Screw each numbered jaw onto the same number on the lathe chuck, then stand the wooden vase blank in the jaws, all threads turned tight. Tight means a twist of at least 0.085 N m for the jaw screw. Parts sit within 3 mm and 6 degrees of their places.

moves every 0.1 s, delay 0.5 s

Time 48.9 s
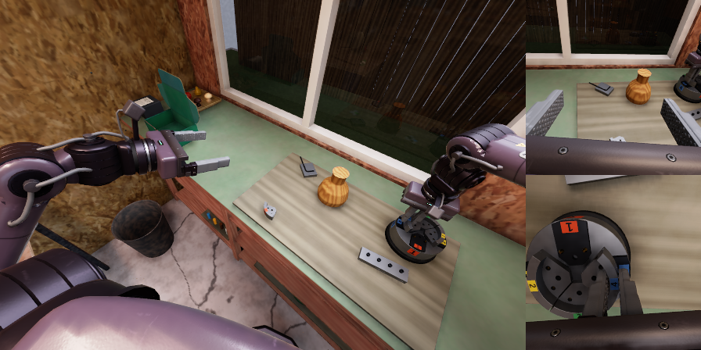C547 R608636329500600500417500555011e614543258 L473576343578531554558496419110e388596251

R500501499500500500510
hold
hold
hold
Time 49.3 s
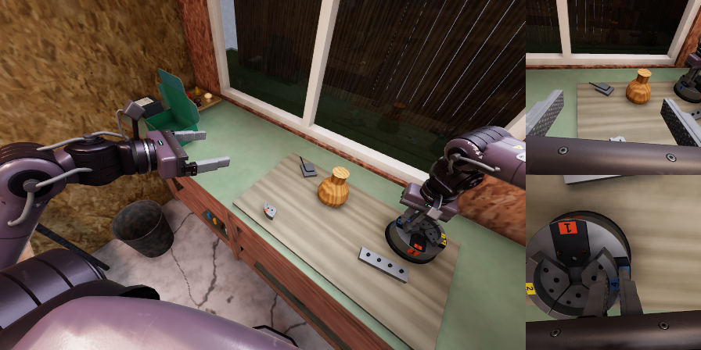C547 R608637329500600500417500556011e614544259 L473576343578531554558496419110e388596251

hold
R500500498
hold
hold
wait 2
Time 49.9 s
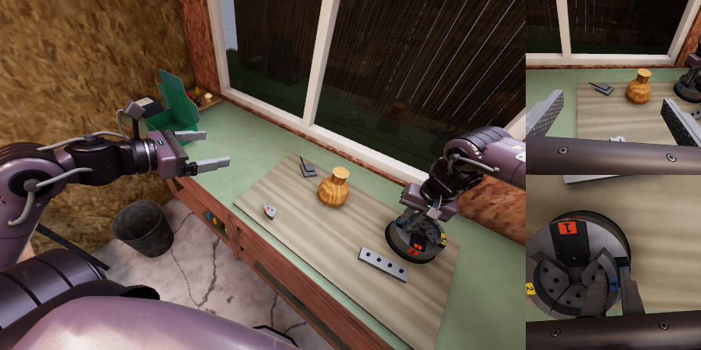C547 R608637329500600500417500556021e614544259 L473576343578531554558496419110e388596252

R500493499
R499487499500499500500
R494484500500496501500
R488484500499490501505
R479488501497480501500
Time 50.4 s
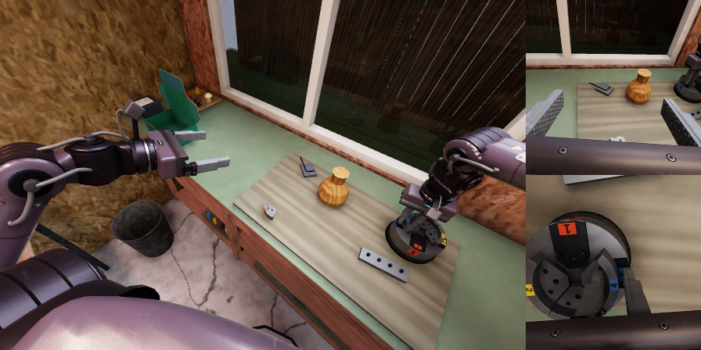C547 R608638329500600500417500556021e614544259 L473576343578531554558496419110e388596251

R471492503496471501500e483490518
R467495503495464502500e476485523
R468497503494460501500e470483525
R469498502494459500500e468487525
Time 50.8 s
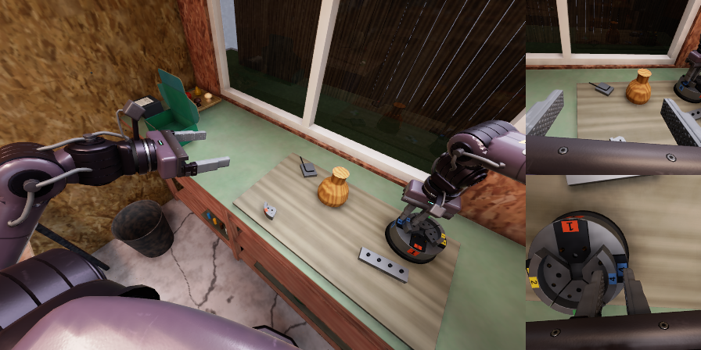C547 R606632329499600500414499552021e613541259 L473576343578531554558496419110e388596251

R469498502494459499500e467491524
R469499503495460498500e465492523
R468500503495460497500
R468500504495459496500
